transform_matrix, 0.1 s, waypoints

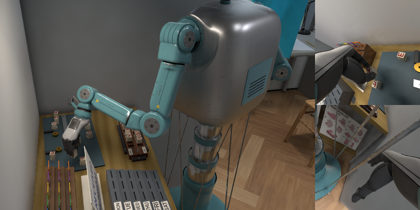R 161 -151 -5, -11 -10 -99, 76 63 -15, 96, tips 15 -12 123, 21 106 124, 4 106 125. L 240 549 86, 0 0 -100, 41 -91 0, 6, tips 15 -31 124, 16 -60 125, 6 -44 68. Base. Camera -578 987 869, 57 -63 -53, -71 -70 7
right matrix: -0.640 0.760 -0.113 0.161 0.768 0.633 -0.098 -0.151 -0.004 -0.150 -0.989 -0.005; gripper: 0.096; thumb: 0.015 -0.012 0.123; index: 0.021 0.106 0.124; middle: 0.004 0.106 0.125
left matrix: 0.914 0.407 0.001 0.240 0.407 -0.914 0.000 0.549 0.001 0.001 -1.000 0.086; gripper: 0.006; thumb: 0.015 -0.031 0.124; index: 0.016 -0.060 0.125; middle: 0.006 -0.044 0.068
base: 0.000 0.000 0.000

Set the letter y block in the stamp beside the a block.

right matrix: -0.636 0.763 -0.117 0.161 0.772 0.628 -0.098 -0.150 -0.001 -0.153 -0.988 -0.005
left matrix: 0.959 0.284 0.001 0.227 0.284 -0.959 -0.001 0.509 0.000 0.001 -1.000 0.088; gripper: 0.000; thumb: 0.017 -0.045 0.119; index: 0.018 -0.046 0.120; middle: 0.006 -0.044 0.066
